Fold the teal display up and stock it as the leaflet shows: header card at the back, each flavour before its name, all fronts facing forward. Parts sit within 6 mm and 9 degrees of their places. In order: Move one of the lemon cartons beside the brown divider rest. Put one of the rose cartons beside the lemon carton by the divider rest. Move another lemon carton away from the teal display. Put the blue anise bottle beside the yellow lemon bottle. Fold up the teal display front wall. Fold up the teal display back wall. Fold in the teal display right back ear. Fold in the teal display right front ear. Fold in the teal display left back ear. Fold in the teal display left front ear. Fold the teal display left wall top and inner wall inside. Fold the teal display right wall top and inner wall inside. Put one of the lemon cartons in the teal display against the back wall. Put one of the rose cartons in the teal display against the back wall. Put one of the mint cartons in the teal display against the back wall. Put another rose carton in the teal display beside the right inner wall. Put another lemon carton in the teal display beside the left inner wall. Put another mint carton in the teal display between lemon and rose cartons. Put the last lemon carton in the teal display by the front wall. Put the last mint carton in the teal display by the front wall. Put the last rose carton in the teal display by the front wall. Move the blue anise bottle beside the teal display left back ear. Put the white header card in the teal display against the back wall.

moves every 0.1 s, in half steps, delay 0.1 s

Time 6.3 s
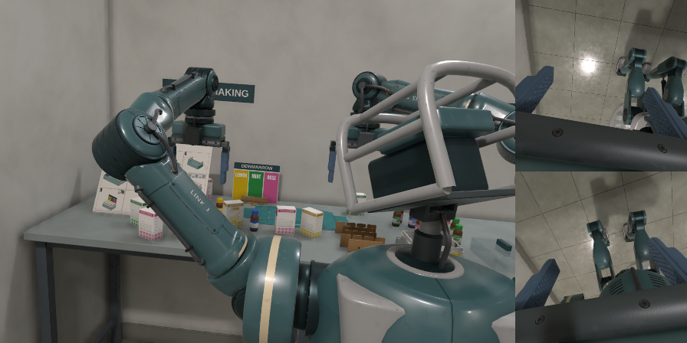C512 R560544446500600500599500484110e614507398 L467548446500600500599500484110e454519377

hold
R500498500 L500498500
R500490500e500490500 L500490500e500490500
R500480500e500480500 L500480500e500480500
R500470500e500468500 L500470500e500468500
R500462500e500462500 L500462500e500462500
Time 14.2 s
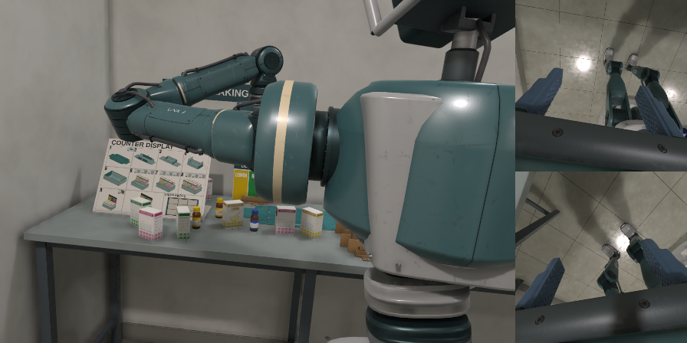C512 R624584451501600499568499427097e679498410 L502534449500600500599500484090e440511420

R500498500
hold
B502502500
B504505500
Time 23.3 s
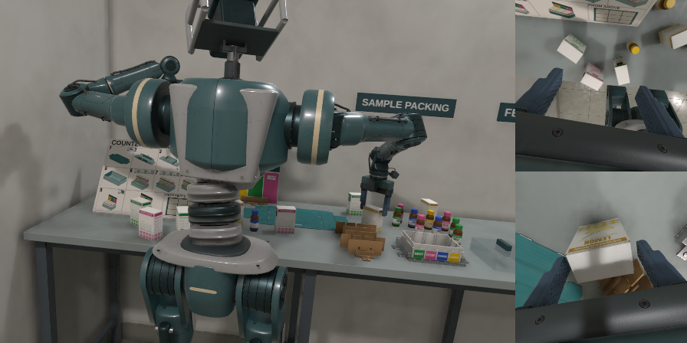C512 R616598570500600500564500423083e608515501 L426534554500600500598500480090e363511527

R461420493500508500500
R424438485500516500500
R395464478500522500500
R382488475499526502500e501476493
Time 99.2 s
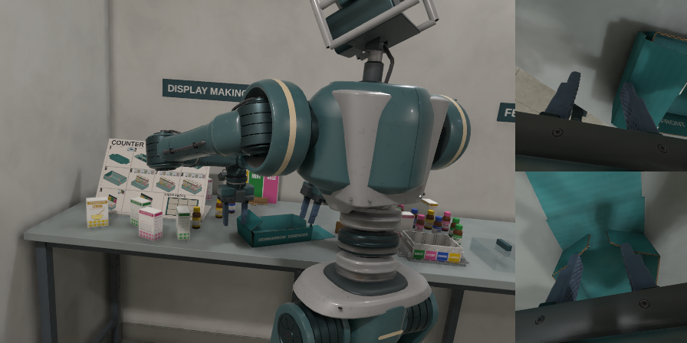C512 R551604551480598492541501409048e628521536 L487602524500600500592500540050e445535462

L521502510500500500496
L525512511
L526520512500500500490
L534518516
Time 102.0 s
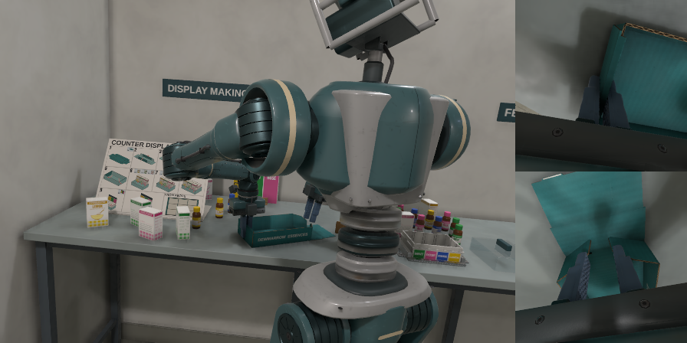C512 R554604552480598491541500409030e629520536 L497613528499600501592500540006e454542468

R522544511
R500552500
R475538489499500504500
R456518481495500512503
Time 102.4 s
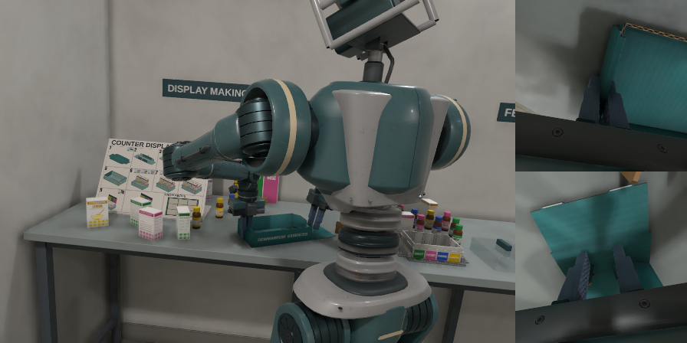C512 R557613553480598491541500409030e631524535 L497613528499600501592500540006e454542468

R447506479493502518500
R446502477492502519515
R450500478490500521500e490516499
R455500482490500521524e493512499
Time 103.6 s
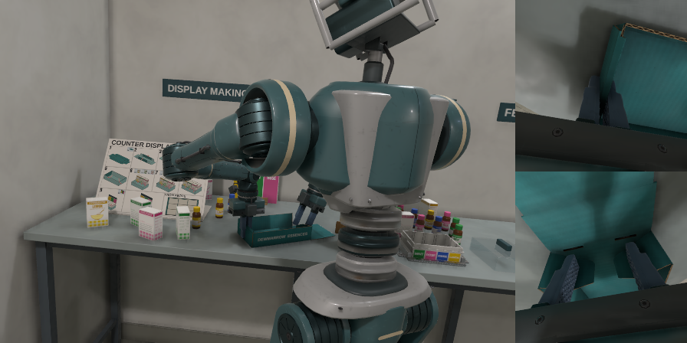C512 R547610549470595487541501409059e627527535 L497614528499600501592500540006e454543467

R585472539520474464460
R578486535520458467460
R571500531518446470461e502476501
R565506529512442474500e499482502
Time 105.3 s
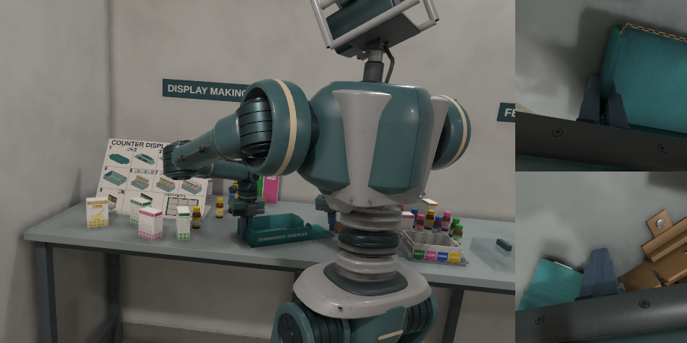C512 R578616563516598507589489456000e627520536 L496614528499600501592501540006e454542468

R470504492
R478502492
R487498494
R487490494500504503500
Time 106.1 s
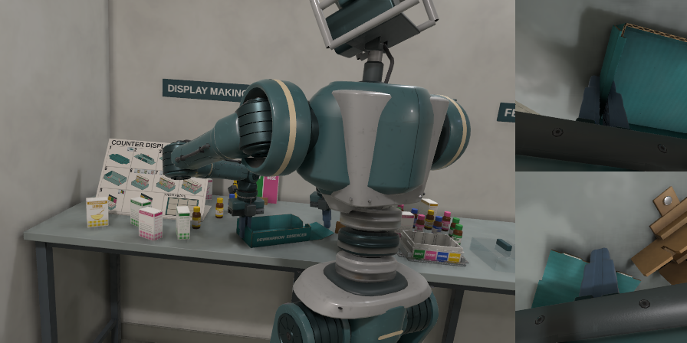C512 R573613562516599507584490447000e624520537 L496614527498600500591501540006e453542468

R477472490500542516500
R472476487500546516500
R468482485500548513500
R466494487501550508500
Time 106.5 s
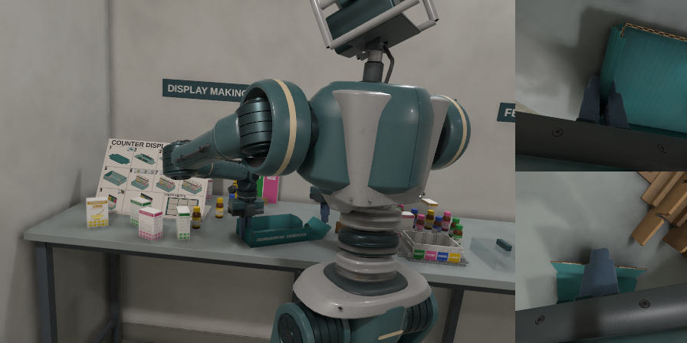C512 R569608560508600504565498424000e627518537 L496614527498600500591501541006e453542468

R469510487500548506500
R481534492500532503500
R493548496
R498546499500494500500e486518501
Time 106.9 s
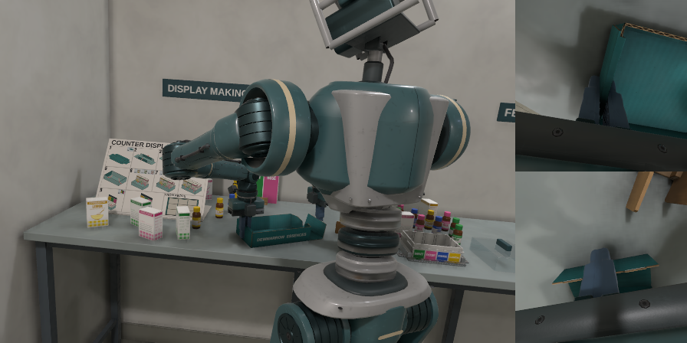C512 R564611558506600503542500409000e625520537 L496614527499600500591501541006e453542468

R498544499500482500500e486514501
R495544496497470497500
R489510498497462500500
R484504494497458500500
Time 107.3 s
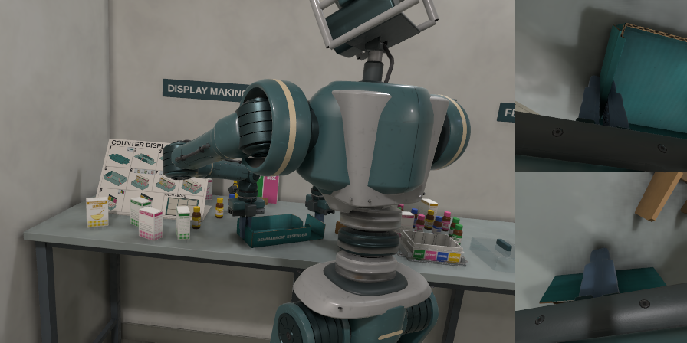C512 R564617558506600503555499416000e622523537 L496614527499600500591501541006e454542468

R481504492496458499500
R482504490497466500500
R485504490496478502500
R488502492496484502500
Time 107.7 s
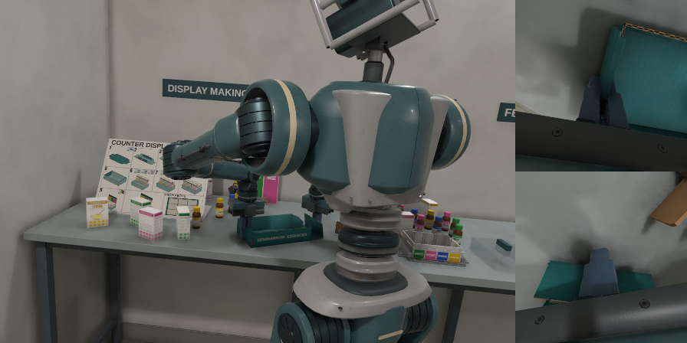C512 R562617557506600504574498433000e620523538 L496614527499600500591501540006e454542468

R489498491496484502500
R489490491497482503500
R488482492497478503500
R485476495497472503500
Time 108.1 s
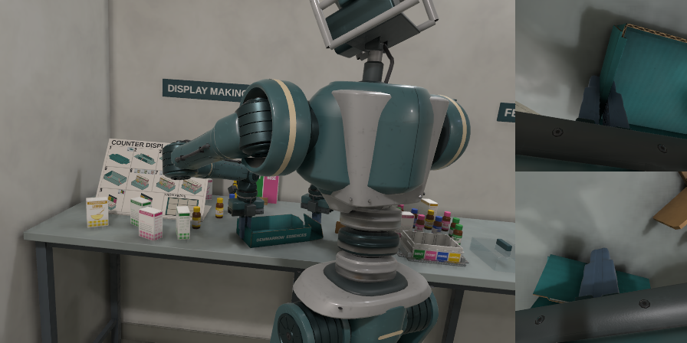C512 R561616557506600503581497442000e620523538 L496614527498600500592501540006e453542468

R482472493496464502500
R479472490496456502500
R475474486496452505500
R469476484495448506500
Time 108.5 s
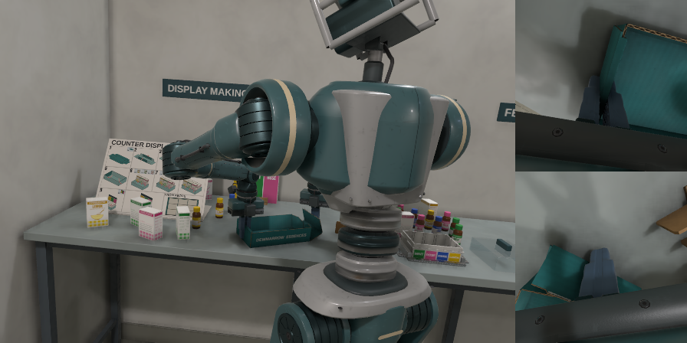C512 R560611556506600503594496465000e620520538 L495614527498600500592501540006e453542468

R466478481493444508515
R470484482493440508500e493490502
R482488487495440506532e496488502
R500476500497446503500
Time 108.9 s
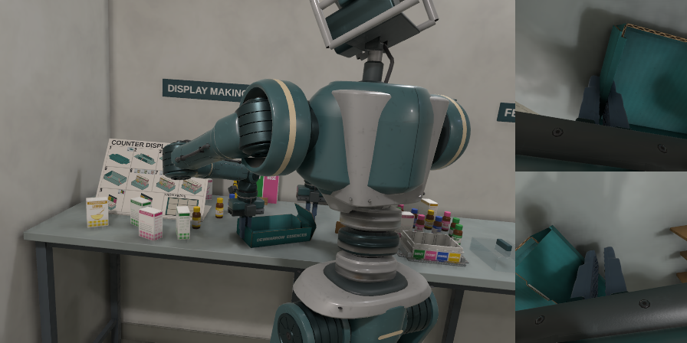C512 R554606553501600501600499505014e619518538 L496614527499600500592501540006e453542468

R512466505499452502531
R510464506500460500500
R505470504500468500500
R491484495499482502500
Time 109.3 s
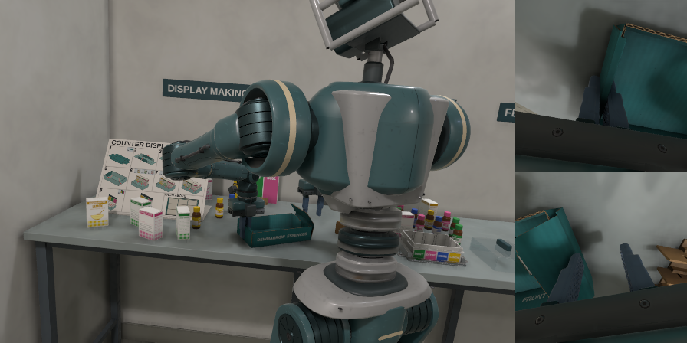C512 R556600554500600500593500537049e622514538 L496614528499600501592501540006e453542468

R482494493
R484500494
hold
hold
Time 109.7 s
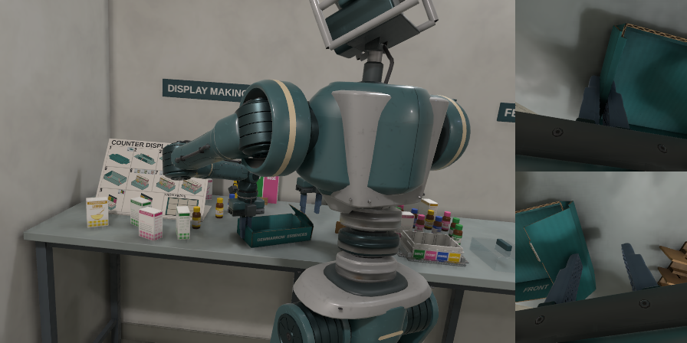C512 R553598553499600500591501542049e621514538 L496614528499600500592501540006e453542468

hold
R498512496
R494522492500502500496
R484528489
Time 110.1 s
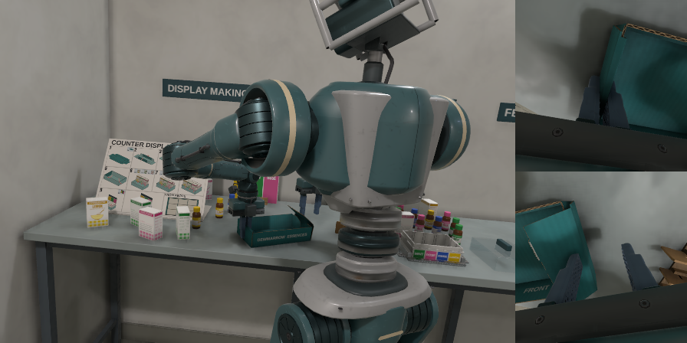C512 R553600552499600500591501541049e621514538 L496614528499600500592501540006e454542468

R475526486498502499487
R470520485
R470514485501500498493
R474512488
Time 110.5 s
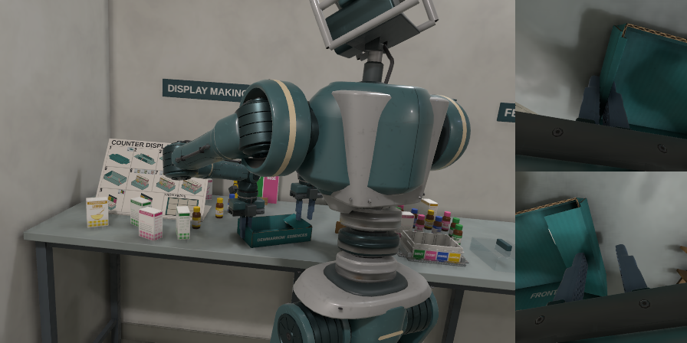C512 R547604550499600500592501540032e616517539 L496614528499600500592501540006e454542468

R479508490
R488508495
R496512499
R499518502
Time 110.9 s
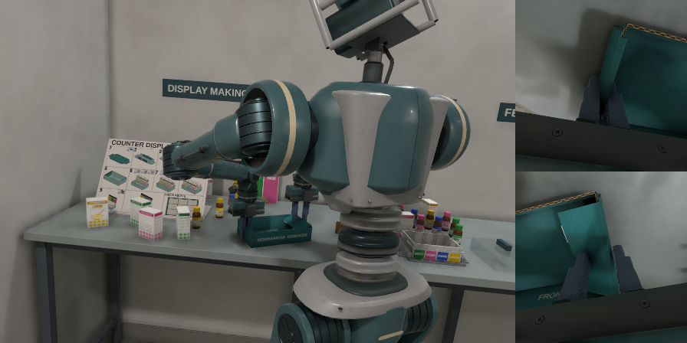C512 R544605548500600500591500540030e611518539 L496614528499600500592501540006e454542468

R500522500500500500497
R502524501
R503522503500500500492
R503516503
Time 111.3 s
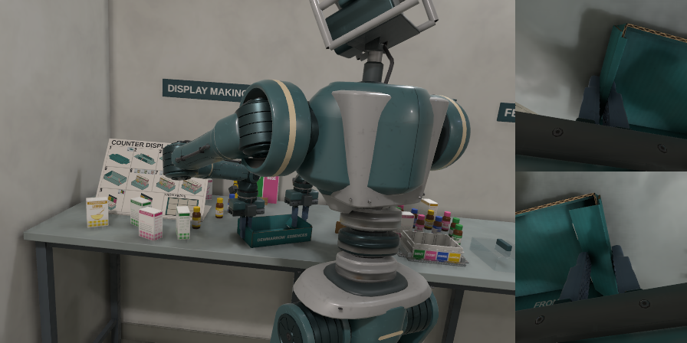C512 R544609548500600500592500540027e611520539 L496614528499600500592501540006e454542468

R504512501499500502492
R506512502
R506512502500498500491
R507512501
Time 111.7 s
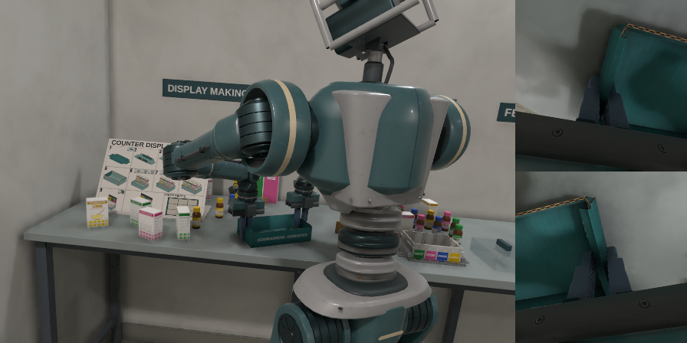C512 R545612549499600500592501540014e611522539 L496614528499600500592501540006e454542468

R504510501500500500494
R504512501497500500497
R503512500
R504516501
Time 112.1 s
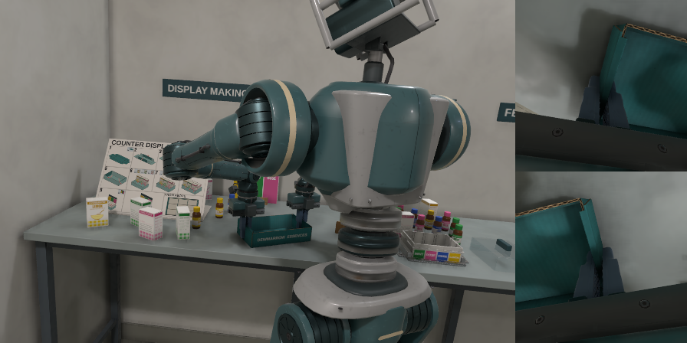C512 R546612549500600500592500540006e612522539 L496614528499600500592501540006e454542468

R504516501500500500500
hold
hold
hold
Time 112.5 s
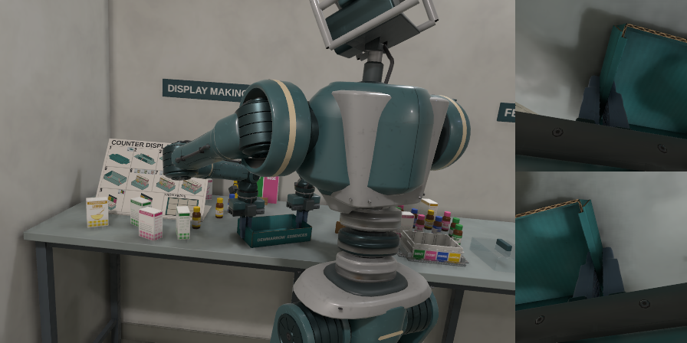C512 R546613549499600500592500540006e611523539 L496614528499600500592501540006e454542468

R526508472498512499500 L514502499498514499500
R548506447498526499500e545490497 L530502496498528499500
R560504433499534502500e555488494 L539500494501534498500
R555504436499532502500 L535500496501532498514
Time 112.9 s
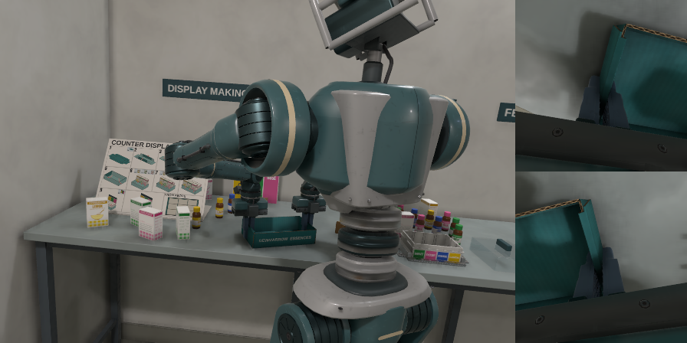C512 R552614543500600500596500529006e616522539 L500614527499600500596501528006e455542469

R534504458497520500500 L516496500503520500500
L497494503506512500527
R504504495498502499500 L489492504511522502500
L490490502519540506523
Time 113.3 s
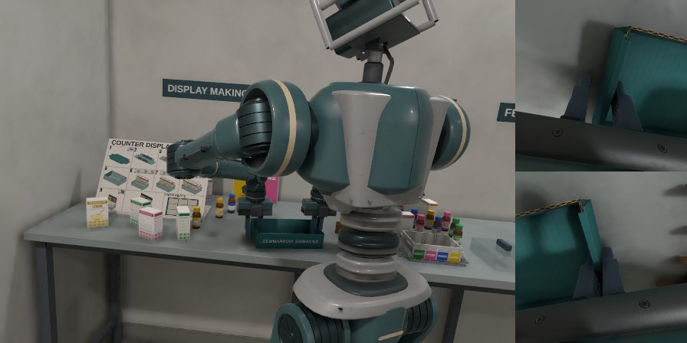C512 R557614536499600500599501517006e623521537 L502613527499600503599501513030e455542470

L492486503525554508500e473478485
L495482506526562512519
L495480506527564518500
L498480506529564522500
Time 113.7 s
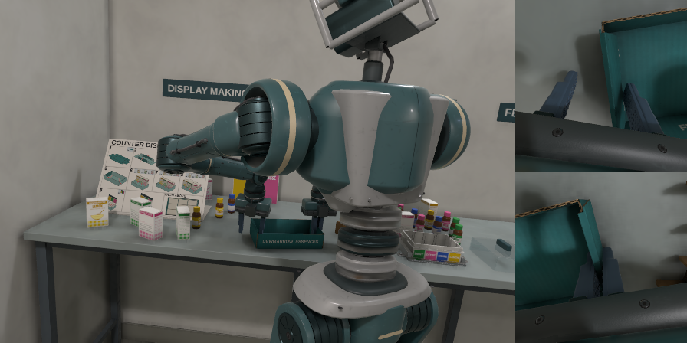C512 R557614536499600500599501517006e623520537 L501610528496598521596510474061e450538467

L502478507530564526500
L506478508528562529500
L509484508521560534500e501474511
L505492507513558540500e510472522
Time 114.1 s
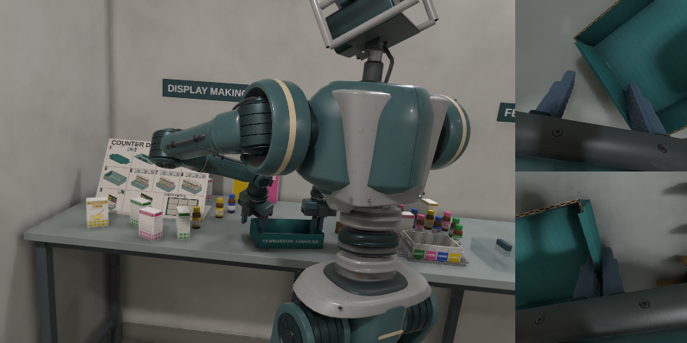C512 R557614536499600500599501517006e623520537 L502605529492590543571535439062e447534465

L505498504503554542500e521472531
L502502501495548540500
L497504500492530530500
R507502501500500497514 L493508499496512517500
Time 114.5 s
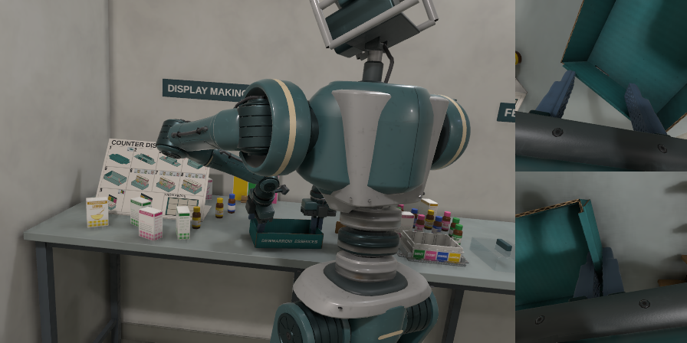C512 R557614536498600500599501517006e622520537 L504605530486586549531551420062e450528470

R508500499501500498500 L490514499
R510496498504498498525 L491520498497498503500
R508492499513482500500 L498522499
R507490504520464501520 L501526498
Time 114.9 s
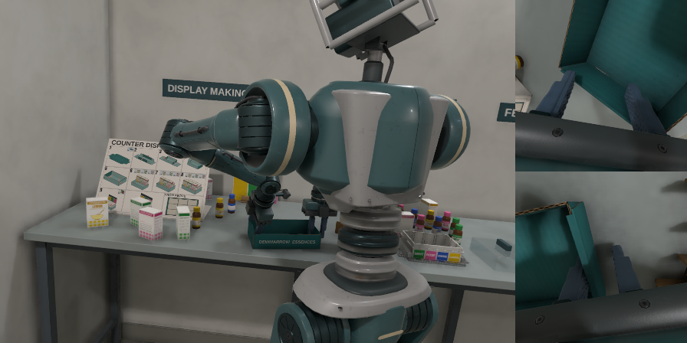C512 R558613535499600502598500519033e623520537 L503606530482585549527552419062e452528472

R505486507525448498500 L504526498
R502484510528438495519
R501482508532434490500
R499480510533434489500e497496500
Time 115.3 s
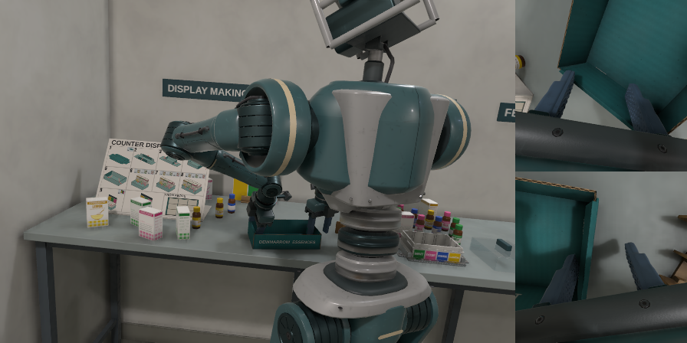C512 R559610536496598521584492554061e624517537 L503607531481584551526554420063e453529472

R495478509536436486500e492502501
R492480509535438480500
R492486506531442474500e465496507
R495492506526444467500e464502506
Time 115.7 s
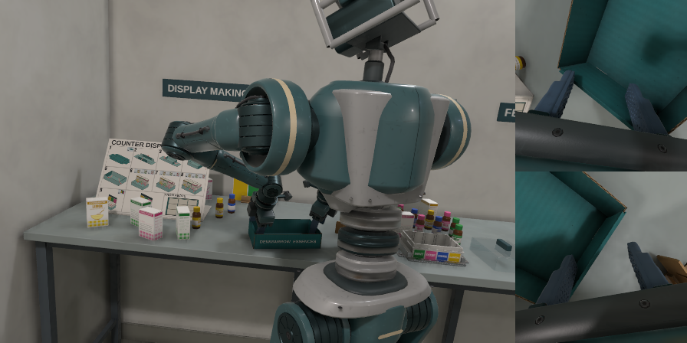C512 R557606538493590543549466580063e621516538 L504607531481584551527555421063e453530472

R497498503517446459500e457492508
R500500503508452457500
R503504503502468467500
R509508502501488480500
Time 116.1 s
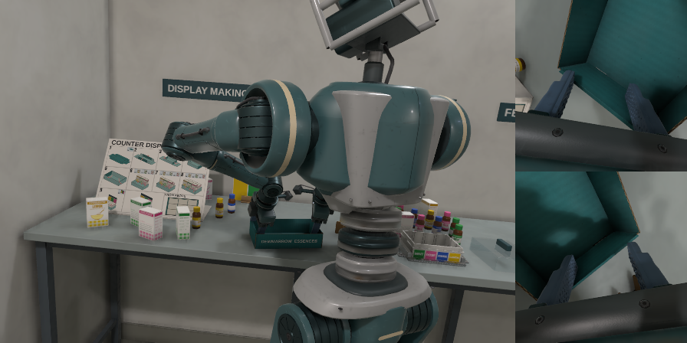C512 R555605538498586551507450586063e612515539 L505607531482584552527555421063e453530472

R511516502501498490500 L492526493
R511522502
R510528501 L494526495
R508534499 L497528495
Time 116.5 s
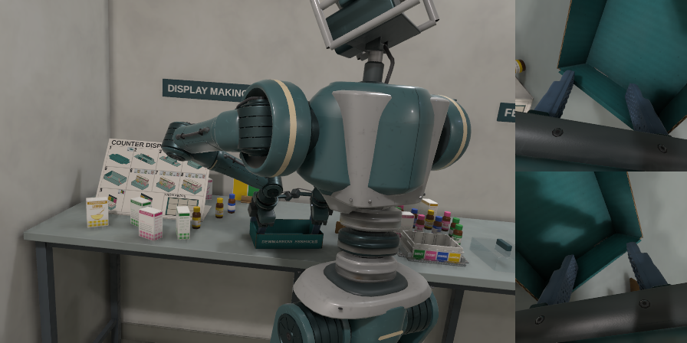C512 R555607538499586551502449586061e608515540 L505607531483584552526555420064e453530472

R504530501 L498528496
R499526502
R499524502 L498526496
hold
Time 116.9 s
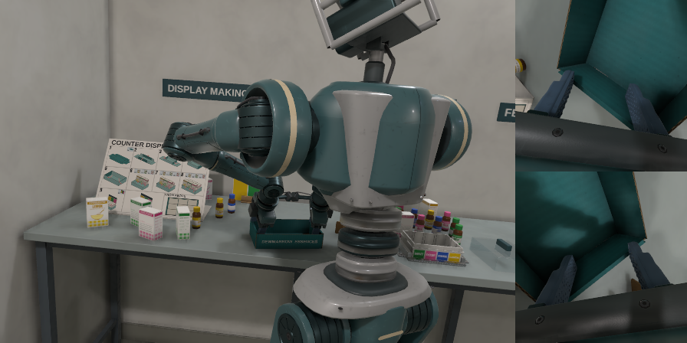C512 R555608538501584554501446584064e606517539 L505607531481583552526555421064e454530473

hold
R504522501 L498516496
R507522501 L497504495
R509522502 L497496495
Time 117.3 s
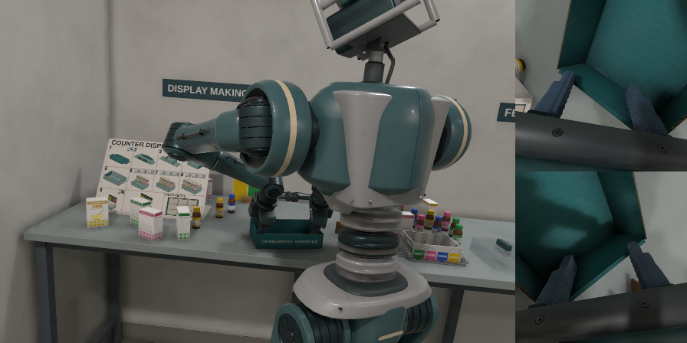C512 R555608538501584554501446584064e605517540 L505607531482584551526554420064e454530473

L495490496
L489490498e493480499
L483498498e494486498
L483510498
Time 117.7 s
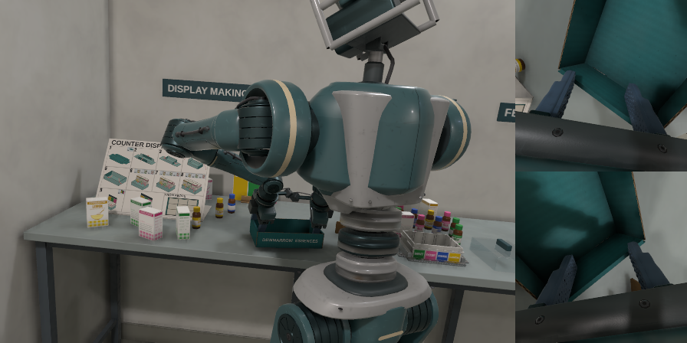C512 R555608538500584554501446584064e606517540 L505605530483585550527552419062e453528473

L486520498
L489526498
L491528498
R506524500 L496526499
